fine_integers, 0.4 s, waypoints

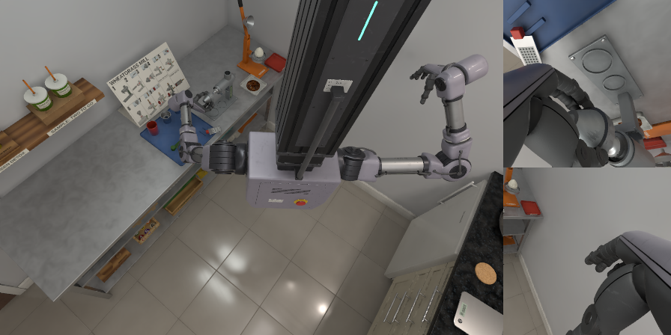R 314 -486 677, 0 -1 -100, 100 0 0, 96, tips 15 -12 123, 26 105 124, 5 106 125, -16 106 122, -40 102 103. L 645 354 170, 79 -62 -5, 23 23 95, 49, tips 15 -16 124, 23 -79 126, 5 -82 125, -13 -73 121, -33 -73 109. Base. Camera -467 182 1475, 46 -6 -88, 1 -100 7
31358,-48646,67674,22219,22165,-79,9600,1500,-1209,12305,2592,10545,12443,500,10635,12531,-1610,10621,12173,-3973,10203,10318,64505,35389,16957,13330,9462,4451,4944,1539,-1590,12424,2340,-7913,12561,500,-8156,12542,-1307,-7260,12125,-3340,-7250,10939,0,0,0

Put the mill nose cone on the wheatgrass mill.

31392,-48630,67679,22214,22162,-48,9600,1499,-1201,12307,2591,10539,12445,500,10631,12533,-1610,10615,12175,-3972,10200,10320,68418,32421,17135,12854,9500,4489,3452,2136,-6416,10427,2045,-4570,11567,500,-6306,12103,-1228,-6709,11997,-3322,-7241,10938,6,-5,-1
